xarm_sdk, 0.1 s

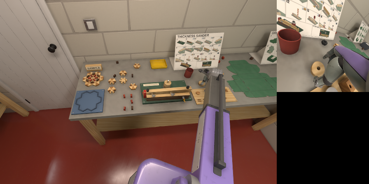R 876 -75 42, 5 13 -99, 94 -35 0, 41, tips 15 6 122, 15 89 122, 6 36 87, -9 31 79, -18 32 70. Base. Camera 27 196 828, 57 20 -80, 33 -94 0
arm.set_servo_cartesian([876.0, -75.5, 42.1, -179.9, -8.1, 69.6])
arm.set_gripper_position(373)
arm.move_thumb(15.2, 6.5, 121.8)
arm.move_index(15.1, 88.5, 122.3)
arm.move_middle(6.4, 36.2, 86.7)
arm.move_ring(-9.0, 31.2, 78.8)
arm.move_little(-18.0, 32.4, 70.1)
base.move(0.0, 0.0, 0.0)

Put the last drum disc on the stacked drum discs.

arm.set_servo_cartesian([875.8, -74.9, 40.0, -179.9, -8.1, 69.6])
arm.set_gripper_position(376)
arm.move_thumb(15.3, 6.2, 121.8)
arm.move_index(15.0, 88.8, 122.6)
arm.move_middle(6.2, 36.0, 86.5)
arm.move_ring(-9.0, 31.0, 78.1)
arm.move_little(-17.6, 31.9, 70.1)
base.move(-0.1, -0.2, 0.0)
